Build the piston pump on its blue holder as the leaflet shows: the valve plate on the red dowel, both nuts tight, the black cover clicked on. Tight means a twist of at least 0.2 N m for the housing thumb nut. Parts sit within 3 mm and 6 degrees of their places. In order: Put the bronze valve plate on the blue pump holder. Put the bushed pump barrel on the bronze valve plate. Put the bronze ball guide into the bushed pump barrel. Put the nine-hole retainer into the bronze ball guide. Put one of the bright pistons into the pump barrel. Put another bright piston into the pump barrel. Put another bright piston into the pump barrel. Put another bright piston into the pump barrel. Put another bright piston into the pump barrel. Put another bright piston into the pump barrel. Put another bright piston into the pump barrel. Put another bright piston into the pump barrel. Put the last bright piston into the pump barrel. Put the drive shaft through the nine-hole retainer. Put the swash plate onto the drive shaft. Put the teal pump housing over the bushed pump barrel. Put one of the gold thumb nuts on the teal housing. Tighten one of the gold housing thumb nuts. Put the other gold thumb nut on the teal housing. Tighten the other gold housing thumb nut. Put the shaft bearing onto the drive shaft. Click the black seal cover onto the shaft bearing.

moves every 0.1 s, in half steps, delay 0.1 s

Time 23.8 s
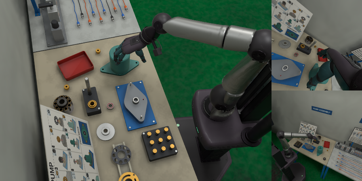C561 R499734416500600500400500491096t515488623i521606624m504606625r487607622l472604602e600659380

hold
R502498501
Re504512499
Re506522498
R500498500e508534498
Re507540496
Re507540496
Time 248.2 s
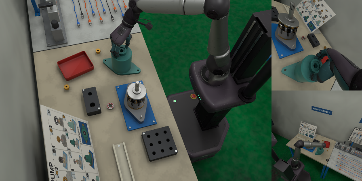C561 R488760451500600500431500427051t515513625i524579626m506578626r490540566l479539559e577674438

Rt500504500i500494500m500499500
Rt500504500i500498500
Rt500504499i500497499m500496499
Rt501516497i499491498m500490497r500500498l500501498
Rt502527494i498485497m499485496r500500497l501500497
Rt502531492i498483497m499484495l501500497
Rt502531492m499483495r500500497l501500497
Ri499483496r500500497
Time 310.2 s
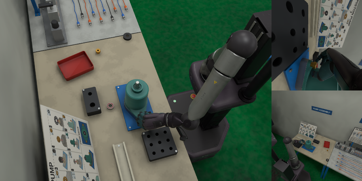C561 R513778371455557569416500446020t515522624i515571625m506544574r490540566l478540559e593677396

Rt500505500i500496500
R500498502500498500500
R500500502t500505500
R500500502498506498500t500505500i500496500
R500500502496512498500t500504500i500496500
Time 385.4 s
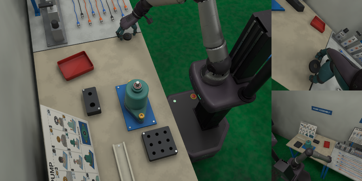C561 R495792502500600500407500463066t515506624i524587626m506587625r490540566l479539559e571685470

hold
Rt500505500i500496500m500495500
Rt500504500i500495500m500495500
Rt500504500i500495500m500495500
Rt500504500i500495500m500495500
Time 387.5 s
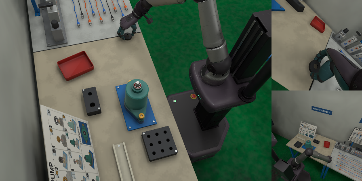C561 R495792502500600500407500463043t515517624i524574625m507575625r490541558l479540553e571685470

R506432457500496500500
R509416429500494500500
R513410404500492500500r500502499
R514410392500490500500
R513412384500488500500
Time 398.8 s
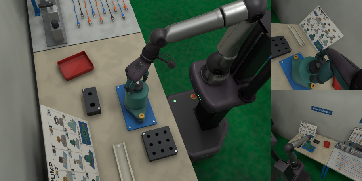C561 R506746393500600500426500433065t515507624i524587626m507587625r490541561l479539555e607669431

Ri500496500m500495500
Rt500504500i500495500m500495500
Rt500504500i500495500m500495500
Rt500504500i500495500m500495500
Rt500499500i500495500m500495500
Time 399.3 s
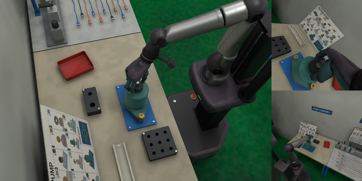C561 R506746393500600500426500433050t515514624i524579626m506578626r490540566l478539560e607669431

Ri500494500m500495500
Ri500494500m500499500
Rt500504500i500498500m500498499
Rt500513499i499495499m500494498r500500498l501501498
Rt501521497i499491498m500490497r500500497
Rt501522496i499489497m500489497l501500497
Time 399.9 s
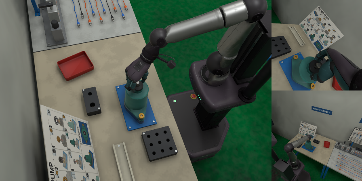C561 R506746393500600500426500433045t515514624i524574626m506574625r490540566l479539559e607669431

Rt501523495i499487497m500488496r500500497l500500497
Rr500500497
Rt501522496m500488497r500500497l500500498
Rr500500497l501501498
hold
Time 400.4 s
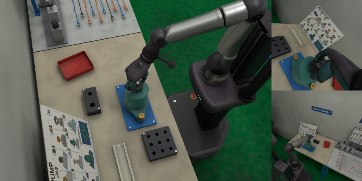C561 R506746393500600500426500433043t515516624i524573625m506574625r490540561l479540555e607669431

Rr500501497l500501498
R502496502
R502494502
R502492502r500501499l500501498
hold
hold
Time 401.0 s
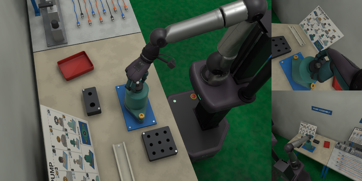C561 R506746393500600500426500433043t515516624i524573625m506573626r490541557l478541552e607669431

Rr499501499
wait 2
R502496502
R502500502t501517497i499491498m500491497
Rt500506499i499497499m500497499
R502502502t500499500i500501500m500501500
Rt500497500i500503500m500503500
Rt500495500i500505500m500505500
Rt500490500i500513500m500514500r500500503l500498504
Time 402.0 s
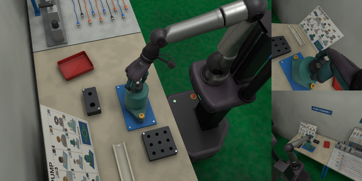C561 R506746393500600500426499433048t515513624i524576625m506576626r490542556l478542551e607669431

Rt500494500i500510500m500510500r500499504l500499503
Rt500498500r500498507l501498506
Ri499501500r500500504l500500503
R500490502r500500503l500500503
R500474502r500500502l500500502
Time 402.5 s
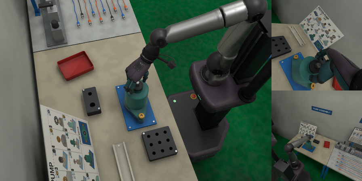C561 R506747393500600500426500433065t515507624i524587625m506587626r490541563l478540556e607669431

R499450506r500500502
R493426513r500500502
R477418530t500488500i500512500m500512500l501500501
R453426555t500481499i500517500m500520500r500499501
R435442573m500517499
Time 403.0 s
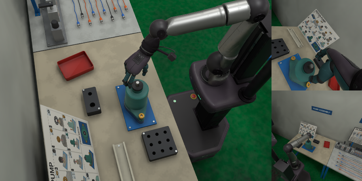C561 R504735396499600500426499433079t515500625i524594626m507594626r490541565l479540559e609669431

R431458579i500508498l500499501
R442470568i500503499
R459478550
R475486531
hold
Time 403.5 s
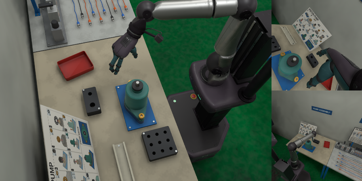C561 R492727409500600500426500433096t515488623i524606624m507607625r490540566l478539560e599669434

hold
hold
R502498502
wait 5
R504498500
hold
hold
hold
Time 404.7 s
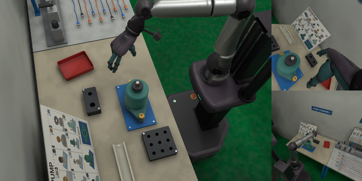C561 R491727410500600500426500433096t515488623i524606624m507607625r490540566l478539560e597669434

hold
hold
hold
hold
hold
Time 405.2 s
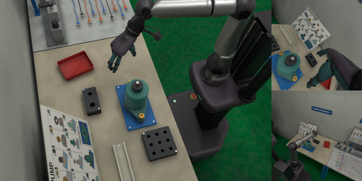C561 R491727410500600500426500433096t515488623i524606624m507607625r490540566l478539560e598669434

hold
hold
hold
hold
hold
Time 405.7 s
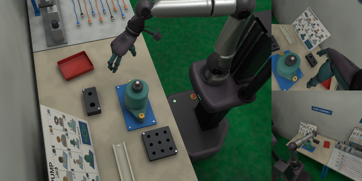C561 R491727410500600500426500433096t515488623i524606624m507607625r490540566l478539560e598669434

done
